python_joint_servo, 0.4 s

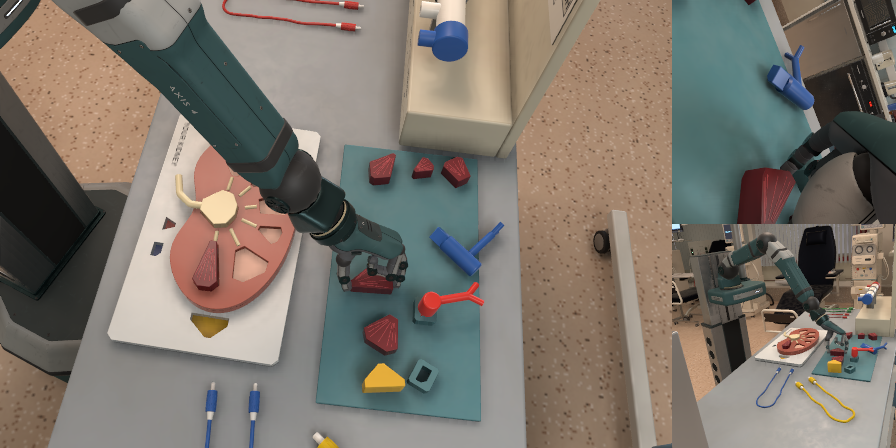R joints -5 63 83 -8 -33, 736 50 881, 19 -31 -93, 86 51 0, 38, tips 15 12 125, 15 84 125, 6 45 63. Torso joints 752. Camera 779 -253 1664, -15 42 -90, 90 44 5
arm.servo_j([-0.082, 1.105, 1.447, -0.144, -0.575])
arm.gripper.move(0.038)
arm.move_thumb(0.015, 0.012, 0.125)
arm.move_index(0.015, 0.084, 0.125)
arm.move_middle(0.006, 0.045, 0.063)
torso.move(0.752)

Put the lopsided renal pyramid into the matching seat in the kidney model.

arm.servo_j([-0.097, 1.108, 1.535, -0.355, -0.854])
arm.gripper.move(0.023)
arm.move_thumb(0.015, 0.019, 0.124)
arm.move_index(0.016, 0.076, 0.125)
